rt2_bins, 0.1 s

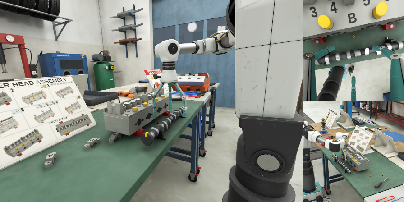R 351 -257 862, 1 -2 -100, -62 -79 1, 141, tips 0 -77 200, 67 38 200, -66 38 200. Base. Camera 49 368 1083, 53 -82 -23, -84 -54 -4

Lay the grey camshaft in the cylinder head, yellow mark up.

0 128 128 119 128 129 127 48 128 128 128 128 128 128 128 128 128 128 128 128
